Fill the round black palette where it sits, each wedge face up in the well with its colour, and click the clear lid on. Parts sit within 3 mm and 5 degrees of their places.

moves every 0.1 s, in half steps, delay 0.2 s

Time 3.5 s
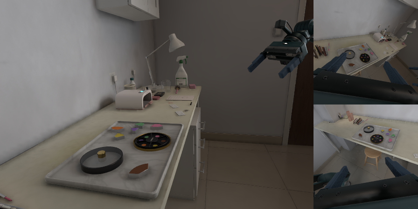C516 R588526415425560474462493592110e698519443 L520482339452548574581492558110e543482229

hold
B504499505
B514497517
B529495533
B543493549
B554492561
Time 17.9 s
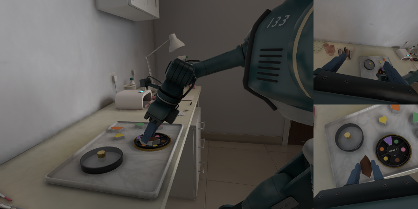C516 R489567384457588518540501592031e527527447 L484482324427548549552492585110e548482232

R513502531500540500500e492456503
R513502531501540498500e493456501
R512500533500540500500e495454502
R512500533500540500500e497456503
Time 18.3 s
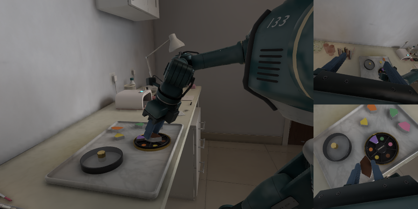C516 R492567391464588530564501577031e525518447 L484482324427548549552492585110e548482232

R512500533500540500500e497454501
R512502533500540500500e497452501
R513502531500538500500e501452503
R513502531500540500500e502462501
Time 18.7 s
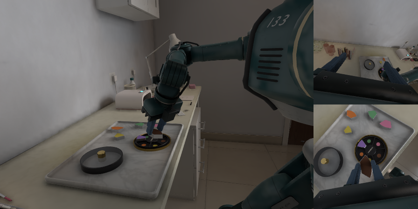C516 R494567398474588539584500555031e524508448 L484482324427548549552492585110e548482232

R513504531500540500500e504482506
R511504531500540500500e505494509
R513506531500540500500e505486509
R514510530500540500500e505490509
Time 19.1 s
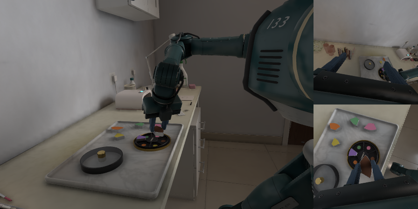C516 R497567404486588545596500529031e524501449 L484482324427548549552492585110e548482232

R511512526500538500500
R509520521500538500500
R507524514499536502500
R504520506499524502500
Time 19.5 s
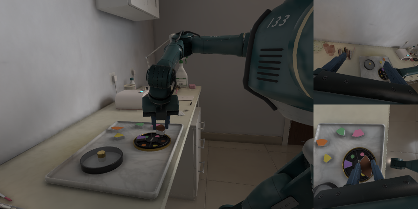C516 R500569410500588547600500500031e525500451 L484482324427548549552492585110e548482232

R502514501
R500508500
hold
hold
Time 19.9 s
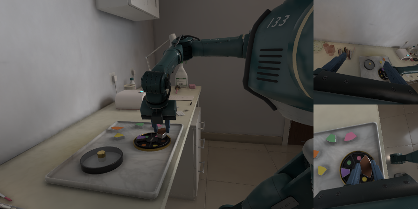C516 R501573412508588546598501482031e526503451 L484482324427548549552492585110e548482232

hold
R500500496
R500504494
R502506490
R502508494
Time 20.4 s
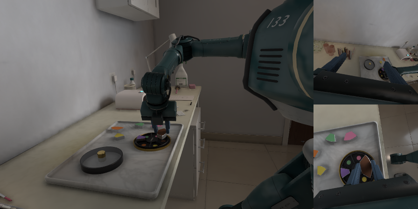C516 R500574412508588546598501483031e525503451 L484482324427548549552492585110e548482232

R502510496
R500512500
R500512500
R500510500
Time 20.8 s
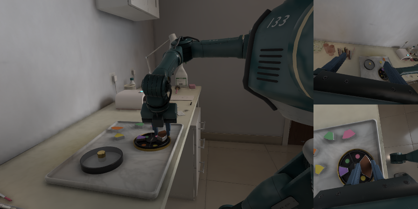C516 R501575410508588546598501483031e525504450 L484482324427548549552492585110e548482232

R500508500
R500508500
R500506500
R500504500500500500514
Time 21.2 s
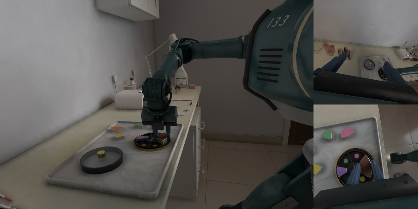C516 R501577410508588546598501483031e525506450 L484482324427548549552492585110e548482232

hold
hold
hold
hold
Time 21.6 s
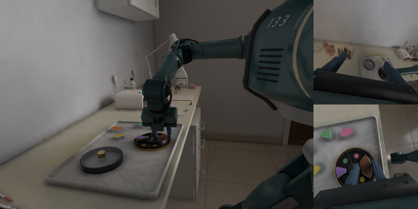C516 R501578410508588546598501483042e525506450 L484482324427548549552492585110e548482232

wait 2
R500486500
R499472502500498500500
R491460505500486500500
R482456512501472498500
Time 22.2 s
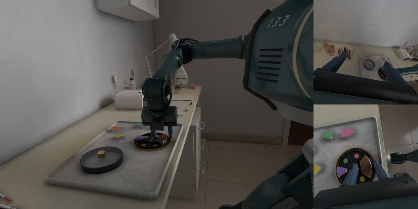C516 R501577410507588546599501483045e525506450 L484482324427548549552492585110e548482232

R468464519501462498500
R456476527501460498500
R451488529500460500500
R449494533500462500500
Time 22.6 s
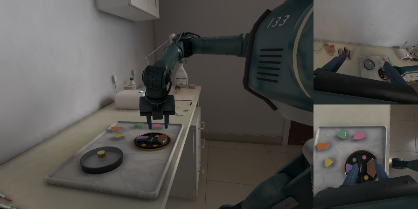C516 R496569413498588547600500504045e526500452 L484482324427548549552492585110e548482232

R450496531500462500500
R447498532501460498500
R448500530501460498500
R450500531500460500500
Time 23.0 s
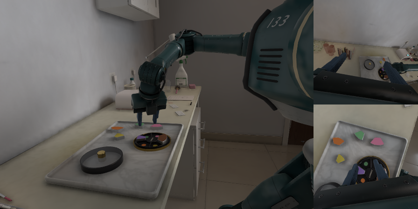C516 R485567420485588544595500531045e529498457 L484482324427548549552492585110e548482232

R450500531500462500500
R448500530500462500500e516494520
R448500530500460500500e515492517
R449500529500460500500
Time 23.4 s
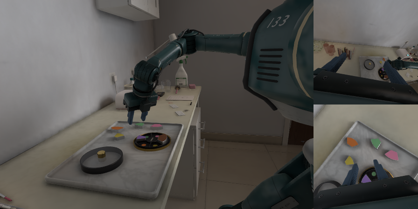C516 R475568427474589538583500556045e532497461 L484482324427548549552492585110e548482232

R451500529501460498500
R451502529501460498500
R451504529500462500500
R451506529498462499500
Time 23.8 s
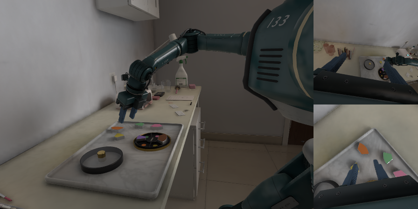C516 R464567433464589529563500578045e535496465 L484482324427548549552492585110e548482232

R452512527500460500500
R456518527500460500500
R467530517500462500500
R478534510500468500500
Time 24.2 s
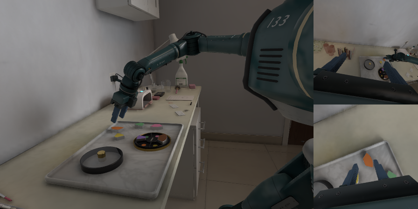C516 R454570439457589518539500592045e537499467 L484482324427548549552492585110e548482232

R490526504500480500500
hold
hold
hold
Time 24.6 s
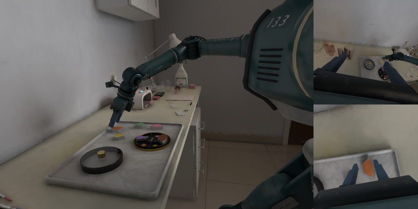C516 R450575442455589509521500598045e538503468 L484482324427548549552492585110e548482232

hold
R506508500500502500500
R512516503501504498500
R510522502501506498500
R506518502
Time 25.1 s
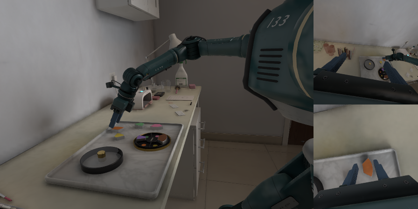C516 R451576442455589510522500598045e538503469 L484482324427548549552492585110e548482232

R502516501
R500510500500500500481
R498506499
hold
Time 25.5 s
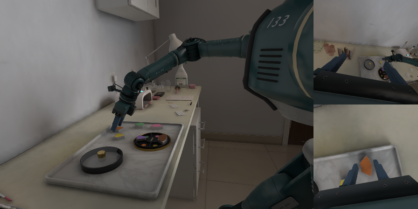C516 R452579442456589511524500597045e538505469 L484482324427548549552492585110e548482232

hold
hold
R500500500500500500491
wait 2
R500488500
R500474500500498500500
R500468500500484500500
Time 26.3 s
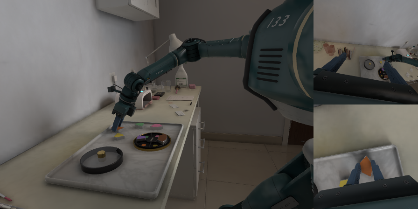C516 R451580442455589511524500597031e538505468 L484482324427548549552492585110e548482232

R501470498500470500500
R502470494500462500500
R506472490498460499500
R513478484498460499500e514486512
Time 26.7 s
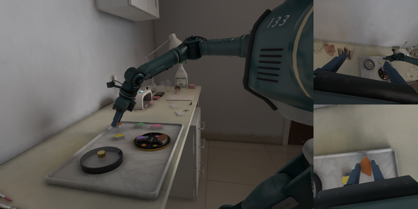C516 R452574442454589506513500599031e540503470 L484482324427548549552492585110e548482232

R515482480500460500500e516490513
R518486477501460498500
R518490477501460498500
R521496476500460500500
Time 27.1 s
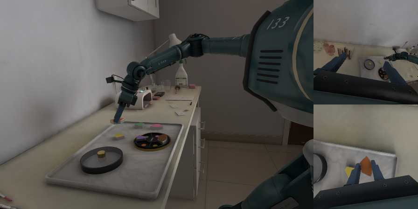C516 R454569439454589493485500599031e544501474 L484482324427548549552492585110e548482232

R522494474498460499500
R522494474498460499500
R519498475501460498500
R520500474501460498500
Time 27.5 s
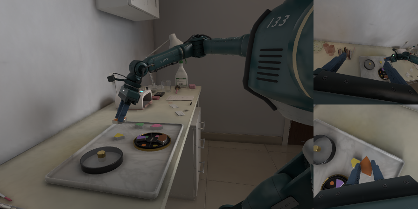C516 R458567434458589480457500590031e546502476 L484482324427548549552492585110e548482232

R522500474500460500500
R521498476500460500500
R521500476500458500500
R521500476498460499500
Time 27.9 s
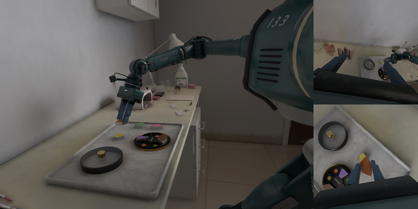C516 R462567428466589469433500574031e547504476 L484482324427548549552492585110e548482232

R522500474498460499500
R521500476500460500500
R521500476501460498500
R521500476501460498500
